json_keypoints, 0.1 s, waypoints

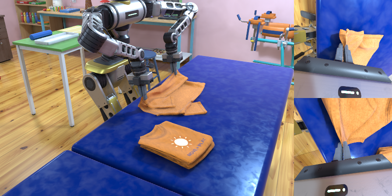R 292 -187 62, 17 1 -99, 98 6 17, 4. L 267 194 61, 17 1 -99, 98 6 17, 4. Base. Camera 924 -1173 615, -48 77 -43, 85 52 -1
{"right": {"points": [271.7, -188.4, 180.1, 280.4, -187.9, 59.8, 304.0, -186.3, 63.9]}, "left": {"points": [246.9, 192.3, 178.8, 279.0, 194.5, 62.6, 255.3, 192.9, 58.5]}, "base": [0.0, 0.0, 0.000]}

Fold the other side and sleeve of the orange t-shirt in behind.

{"right": {"points": [251.6, -190.1, 161.0, 261.5, -189.1, 40.8, 285.8, -187.4, 45.3]}, "left": {"points": [227.6, 190.6, 160.1, 262.2, 193.3, 44.5, 236.7, 191.7, 39.7]}, "base": [0.3, 0.0, 0.000]}
